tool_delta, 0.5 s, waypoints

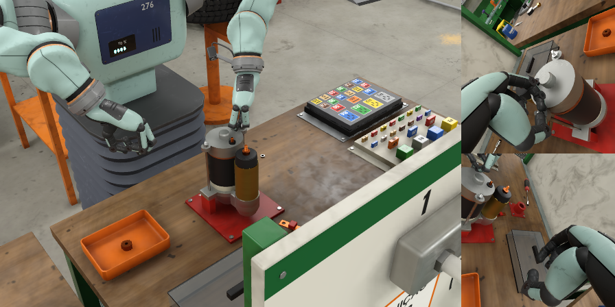R -187 542 727, 1 100 0, 98 -1 -20, 6, tips 14 26 91, 15 53 92, 5 36 62. L 2 617 911, 0 100 0, 5 0 100, 0, tips 13 -31 90, 21 -43 91, 6 -37 54. Base. Camera 795, -2 60 80, 100 3 0

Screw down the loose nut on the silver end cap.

R500500500500500500499t500500500i500500500m500500500 L500498499501500609501t502488495i497508495m500499499 B500500500
